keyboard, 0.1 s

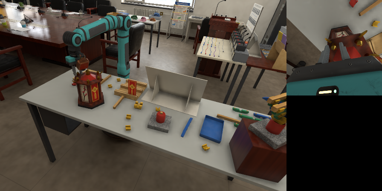R -403 527 1014, 0 100 0, 68 0 73, 32. Camera 1518, 4 56 83, 100 -7 0

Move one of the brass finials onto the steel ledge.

> x32
